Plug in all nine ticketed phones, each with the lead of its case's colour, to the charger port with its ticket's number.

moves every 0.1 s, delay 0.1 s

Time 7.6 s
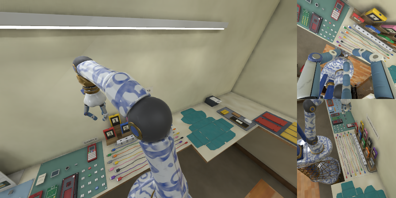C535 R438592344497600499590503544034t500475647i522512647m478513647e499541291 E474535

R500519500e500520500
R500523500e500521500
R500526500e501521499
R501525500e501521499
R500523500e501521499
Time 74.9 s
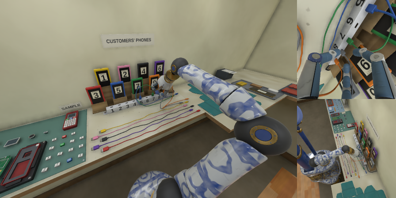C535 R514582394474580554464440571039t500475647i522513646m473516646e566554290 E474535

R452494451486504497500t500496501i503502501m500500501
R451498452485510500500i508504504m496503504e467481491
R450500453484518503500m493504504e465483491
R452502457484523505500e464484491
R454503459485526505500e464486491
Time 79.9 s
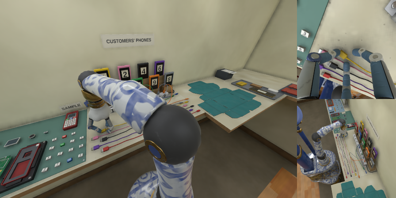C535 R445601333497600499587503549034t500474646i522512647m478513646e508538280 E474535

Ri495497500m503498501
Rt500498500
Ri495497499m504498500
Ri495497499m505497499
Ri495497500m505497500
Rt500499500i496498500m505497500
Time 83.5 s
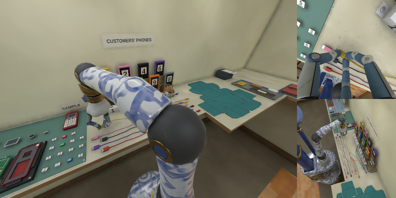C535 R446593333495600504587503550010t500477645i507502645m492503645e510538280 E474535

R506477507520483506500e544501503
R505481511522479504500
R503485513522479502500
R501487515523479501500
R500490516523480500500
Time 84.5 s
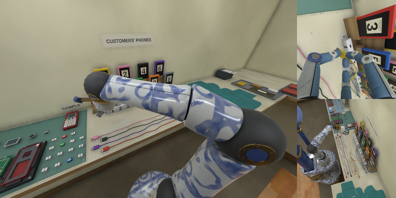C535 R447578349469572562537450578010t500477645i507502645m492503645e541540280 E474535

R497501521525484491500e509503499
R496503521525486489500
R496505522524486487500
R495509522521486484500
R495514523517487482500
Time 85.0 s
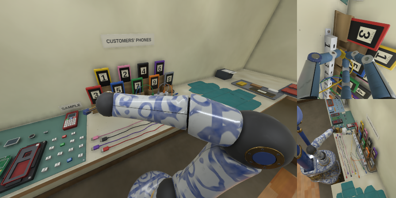C535 R445578361461549578504416554010t500477645i507502645m491503645e544541279 E474535

R495517519511490485500
R497517513506494490500
R498511507
hold
R501500501500500500500
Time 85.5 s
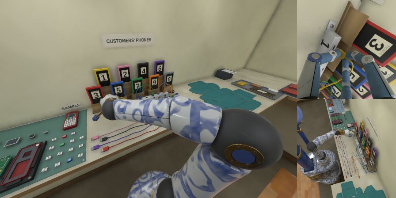C535 R443586368460545580480411541010t500477645i507502645m491503645e537539279 E474535

hold
R500500500
hold
R499502499501500499500
R499504498502500498500
R499504499
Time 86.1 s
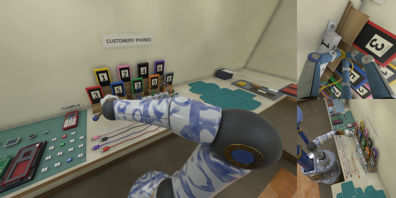C535 R443586368461545580480411540010t500477645i507502645m491503645e536539278 E474535

R500504500501500500500
R500504500
R500505500
R500506500
R500507500
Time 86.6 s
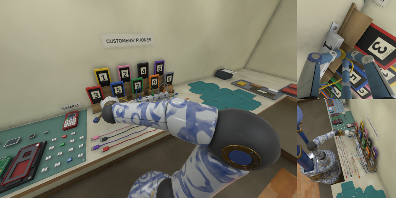C535 R443588368461544581479410538010t500477645i507502645m492503645e535539278 E474535

hold
hold
hold
R500507500
R500511500498500499500
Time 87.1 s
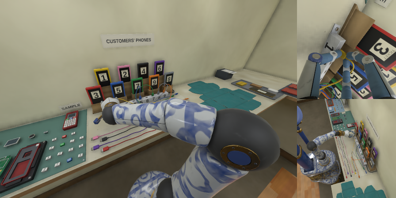C535 R443589368461543581479410538010t500479644i507504645m492505645e535539278 E474535

R500509501493500496500
R500507502486501493500e494499508
R500505501482501491500t500507497i482486488m518486488e492499511
R499503501481500491500e487499511
R499503501481500490500m519487488
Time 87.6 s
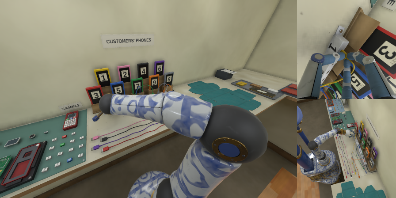C535 R443591368466561572472421554006t500488641i506507645m491507646e533538281 E474535

R499504501483500491500i482487488
R499505500489499494500t500501500
Ri482487488
R500507499498500499500m520488488
Rt500501500
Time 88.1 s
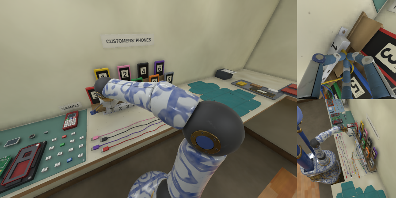C535 R443590368472575559465434567003t500489641i505506646m491506646e526538283 E474535

Ri482487487m520487487
R499500500500500500500m520487487
Ri481487487
R500502500t500501500i481488487m521489487
R500503499
hold
R500503499i481491488m520491488
R500501499t500497501i491496493m510497493
R500500499t500490504i507505499m495505499
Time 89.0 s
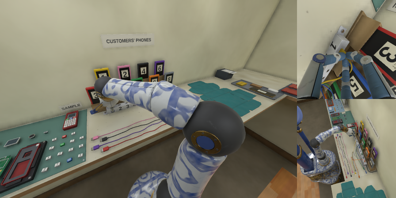C535 R443589368471575560465434566001t500489641i506502646m492502646e526538283 E474535

R500500499t500486505i516511500m487511500
R500499499t500488504i517512501m486512501
R501497498t500494502i513508502m486510502
R501496497i505503501m490507501
R503493495m493505500
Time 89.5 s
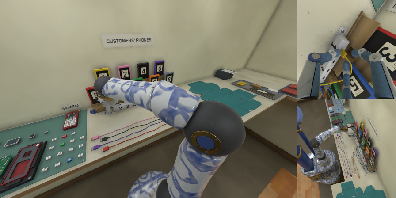C535 R443589368472575560465434567033t500475646i521512646m479512646e527538283 E474535

R503490493499502501500
R504487490495506503500m498502500
R502486488490512506500m500500501
R501487484486518509500m503498501
R499488479484522510500m505497500
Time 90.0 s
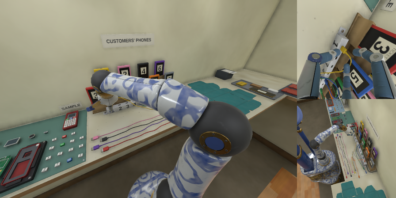C535 R444583363473578557474438574040t500474647i522513647m473517647e529538283 E474535

R498490477484524510500m504497500
R497493476484524509500
R497496476484525508500
R496498476485525507500m501499500
R495499476485526507500
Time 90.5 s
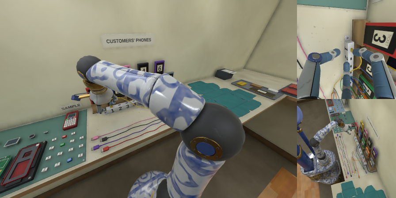C535 R444579351480588543519460590036t500474647i522513647m477513647e524537281 E474535

R495500476485526506500
R494502477486527505500
R493504477486527504500
R494505478487528503500
R494505478487528502500
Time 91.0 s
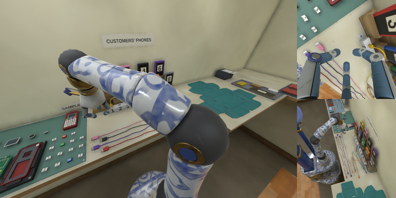C535 R441580338487595528563486576035t500474647i522513647m478513647e517537279 E474535

R494507479487528501500
R493509481488528500500
R494511483489529499500
R494512485489529498500
R494515488489529497500
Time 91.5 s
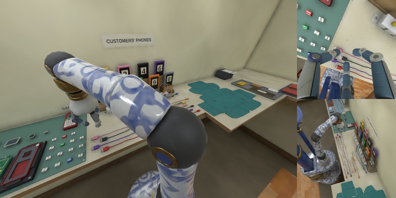C535 R438584327496599511593500536035t500474647i522513647m478513647e508538278 E474535

R494516492490527497500e478504497
R496514497493521497500e481504497
R497511500496514498500e487503499
R499506502498507499500e493501501
Re497500501
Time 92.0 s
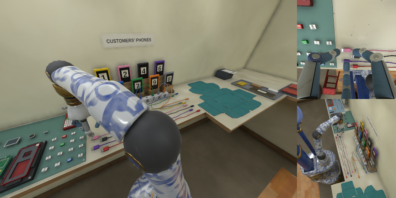C535 R436591324502600497600498495035t500474647i522513647m478513647e499539278 E474535

hold
hold
R500514501
R500526501501499500500
R500524501
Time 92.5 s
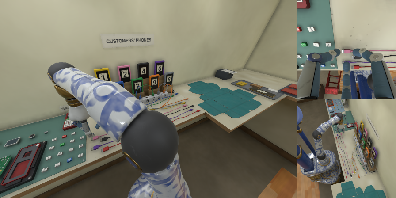C535 R435594324502600497600497493035t500474647i522513647m478513647e499539278 E474535

R500513500
R499506501
R498503503
R498501505
R497500507
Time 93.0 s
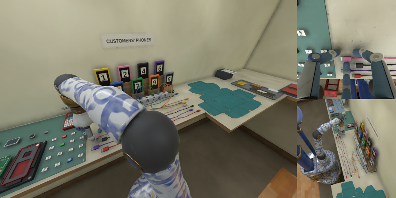C535 R435601324503600497600497494035t500474647i522513647m478513647e499539278 E474535

R496500508
R496500508
R497500508
R497499506
R498494503
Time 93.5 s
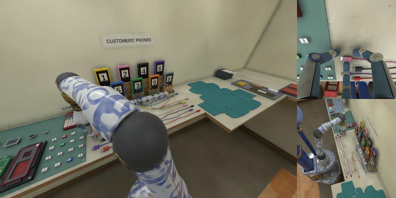C535 R433601328503600497600497494035t500474647i522513647m478513647e494541278 E474535

R500488500501499501500
R505488498501490502500
R509491497501480503500
R511493497501474503500
R511494496501475503500
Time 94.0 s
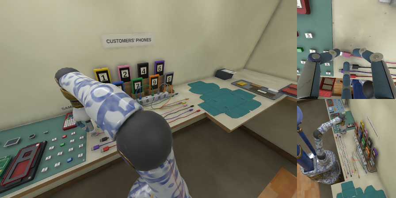C535 R434597328500600499600500508035t500474647i522513647m478513647e498540278 E474535

R507496497501484502500
hold
hold
R500509501
R501517502500501500500
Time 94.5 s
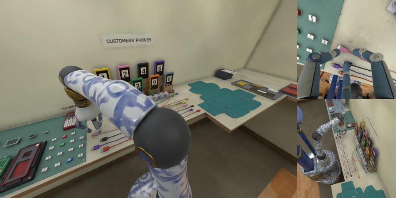C535 R437595327498600500595502531035t500474647i522513647m478513647e504538279 E474535

R501517501
R500511501
hold
hold
R501503500
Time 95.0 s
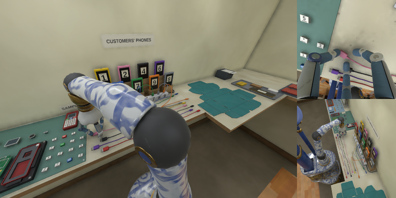C535 R437601328497600500595503530035t500475646i522513647m478513647e503538279 E474535

hold
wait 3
Ri499499500m502499500
Ri496498500m505497500
hold
Ri496498500m505497500
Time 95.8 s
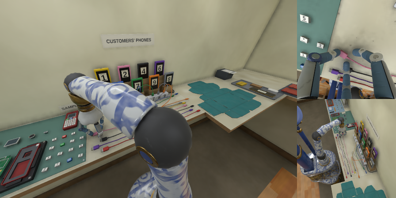C535 R437601328497600500595503530033t500475646i521512647m479512647e504538279 E474535

Ri496497500m505497500
Ri496497500m505497500
Ri496497500m505497499
Ri495498500m505497499
Ri495498500m505497500
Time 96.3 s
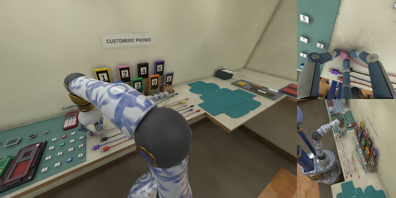C535 R437601328497600500595503530023t500475646i516509647m487508647e504538279 E474535

Ri495498500
Ri495497500m500500499
Ri495497500m499500499
Ri499499499m502499499
Rt500505498i494496496m510494496
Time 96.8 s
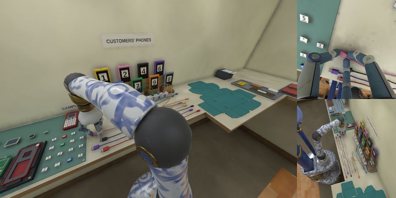C535 R437601328497600500595503530018t500474646i510506647m488507647e504538279 E474535

Rt500506498i493495495
hold
R500502500
R500501500t500506498i492495495m509494494
Rt500506498i491495494m510494494
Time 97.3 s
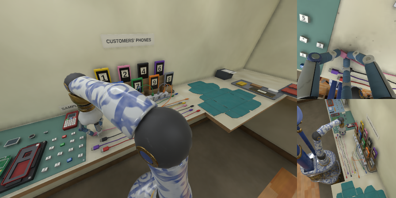C535 R437601328497600500595503530014t500476646i509505646m491506647e504538279 E474535

R499500500t500507498i489494494m511493493
R499498500
R500495500t500507498i488494493m513493493
R500491500t500508497i487493492m514493492
R500488500t500510496i486493491m515492491
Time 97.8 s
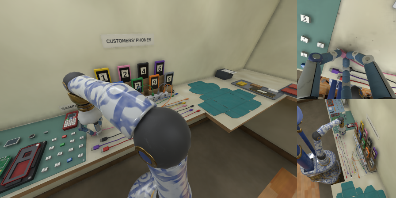C535 R437600328497600500595502530011t500478646i508503646m491504646e504538279 E474535

R500488500t500511495i484493490m516492490
R501491500t500512495i483492490m517491489
R500496500t500513494i483492489m518491488
Ri482492488m519491488
hold
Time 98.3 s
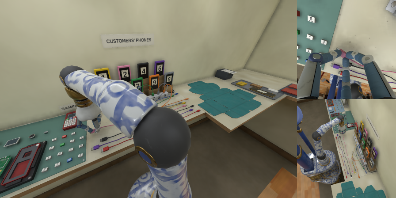C535 R437595328498600500595502530010t500477646i508502645m492503646e503539279 E474535

hold
R505491500506500503500
R510482500512501506500
R515477502519501509500
R514479507525499511500
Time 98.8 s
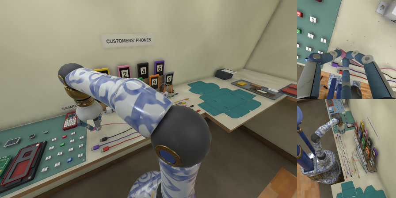C535 R440591328492599511595504530010t500477646i508502645m492503646e511537279 E474535

R513482511527493510500
R511485513526487506500e547507507
R509489514526485502500e539508506
R509491515526484500500
R509492516527484498500
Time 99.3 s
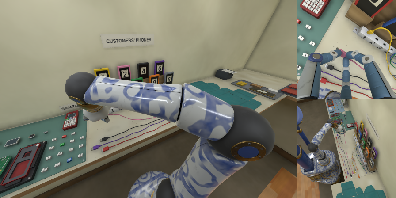C535 R445582336474582551588498548010t500477646i508502645m492503646e537539282 E474535

R509494517526485496500
R508495518526485494500
R508496518525486492500e519507499
R508497519525487489500e515506499
R507498521525487487500
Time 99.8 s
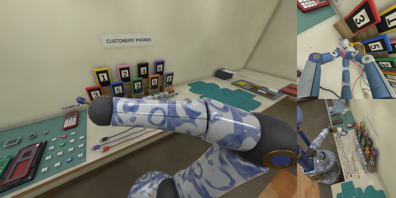C535 R449578345463556575570463562010t500477646i508502645m492503646e550543281 E474535

R507499522523487485500
R507500523521488482500
R507501524517488479500
R506502524514488476500e500500504
R506504525513488475500e498499506
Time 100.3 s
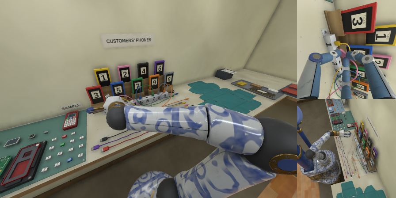C535 R453578357460539583537424554010t500477646i508502645m492503646e554545279 E474535

R505506524512488475500e496498505
R504510523512488475500e493497502
R503513522512489476500e490496502
R501515517509492482500
R500515512505495489500
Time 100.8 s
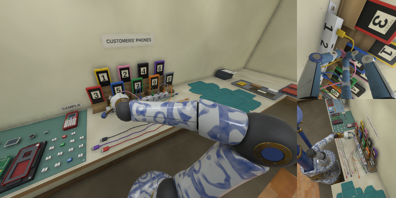C535 R455583369460539583489408538010t500477646i508502645m492503646e551544281 E474535

R499510506502497495500
hold
hold
hold
hold
R500501500501501501500
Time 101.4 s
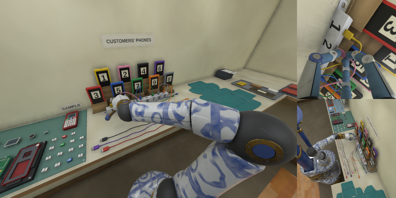C535 R454587372460540582481408535010t500477646i508502645m492503646e548543281 E474535

R500503501
hold
R499502502
R499501502
R499500502
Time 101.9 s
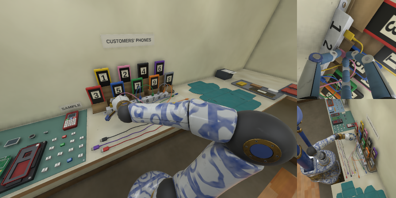C535 R454588372460539583482408534010t500477646i508502645m492503646e547542281 E474535

R500500501
R499501501
R500503500
R500504501
R500506501
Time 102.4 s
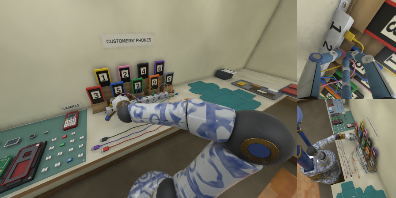C535 R454588373460538583482408534010t500478646i508502645m492503646e546542281 E474535

R500507500
R500506500
hold
R500504501
hold
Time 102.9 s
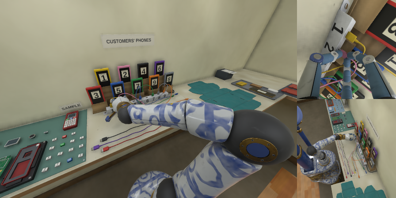C535 R454589373460538583483408534010t500480645i508506646m492506646e546542281 E474535

R500504501
R500507501
R500511501498500499500
R501510501492500496500
R501507501486500493500e495499504
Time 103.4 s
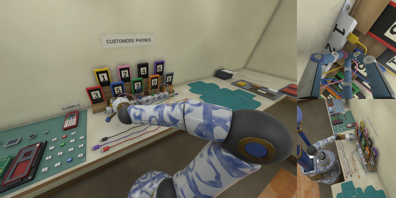C535 R454591373460539583482408535011t500483643i508509646m493510647e545542281 E474535

R500505502483500491500t500507497i481484487e495500510
R499505502481500490500m519484486e492500516
R499503501481500490500m519486487e489500518
R499504501484500492500
hold
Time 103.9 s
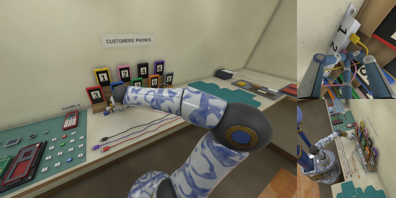C535 R454590373468566568470425559003t500490640i508506646m493506646e543542287 E474535

R500507501496500498500
Rt500501500i481488488
hold
R499500501500500500500
Ri480488487m520488487
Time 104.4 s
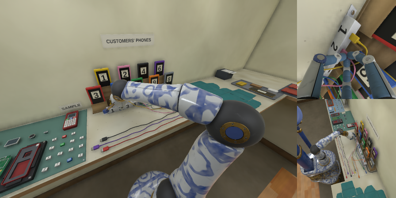C535 R454590373469570565469428562002t500491640i508505646m493505646e541541289 E474535

R500502500t500501500
hold
Rm521490487
Rt500501500i481491488m520491488
R500501499t500496502i490497493m510497493
R500500500t500488505i505506499m494506499
R500500500t500484505i513511500m486511500
R500499499t500487504i515512501m485512501
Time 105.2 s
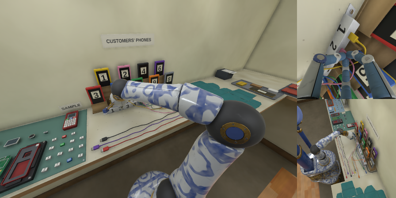C535 R454589373469569565469428562005t500487643i509502645m492502645e541541288 E474535

R501498498i512508502
R502496497m495503501
R503493494i504503501
R503490492498501501500
R504489492494506503500i501501500
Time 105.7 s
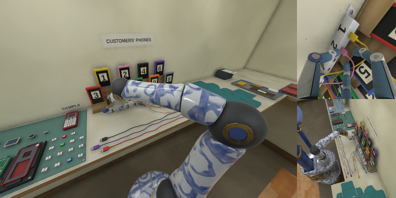C535 R455588372469570565469428562036t500474647i523513647m478513647e543542288 E474535

R503489491488511505500i499499500
R501489487483516507500
R500489484480519508500i498499500e486496501
R500490483479521508500
R500492482479522507500
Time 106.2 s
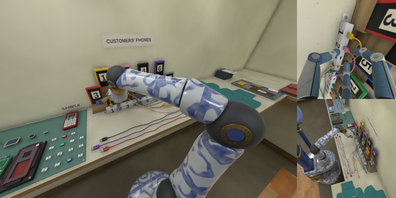C535 R456582365474580554491443581036t500474647i523513647m478513647e540541288 E474535

R499494481480523506500
R498496480481524504500
R499497480481524503500
R498498479482525502500
R498499479483526501500
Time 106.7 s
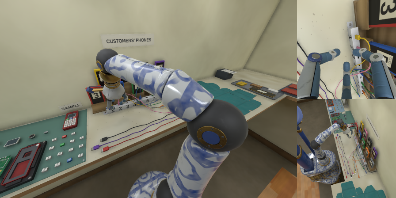C535 R456580354483593531533475591035t500474647i522513647m478513647e528538284 E474535

R497500477483526499500
R498501476484526498500
R497502475485526497500
R496504473486527496500
R495508467487526496500
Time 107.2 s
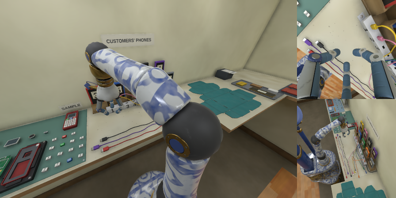C535 R455580342494599509572498569035t500474647i522513647m478513647e515537281 E474535

R493515457492519498500
R492522454497512499500e533500509
R493525468
R494524484500502500500
R497514495
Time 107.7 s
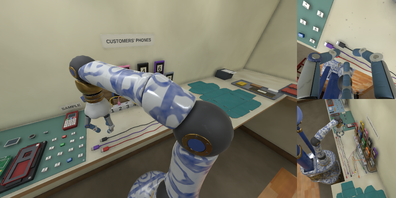C535 R451589322498600499590502544035t500474647i522513647m478513647e522537283 E474535

hold
hold
hold
hold
R500507501
R499515501
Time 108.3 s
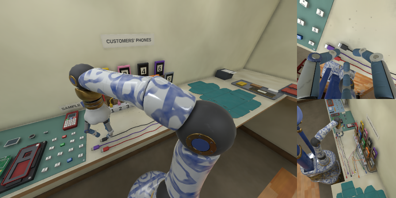C535 R451592321498600499590502544035t500474647i522513647m478513647e523538283 E474535

R499519502500500501500
R499518502
R500514501
R500510500
hold
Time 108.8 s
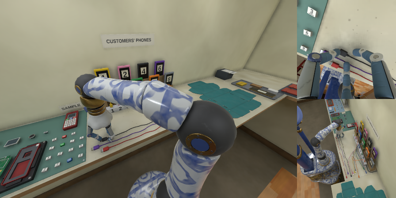C535 R450600322497600499590503544035t500474647i522513647m478513647e523538283 E474535

hold
hold
Rt500501500
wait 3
R500498500
R500495500
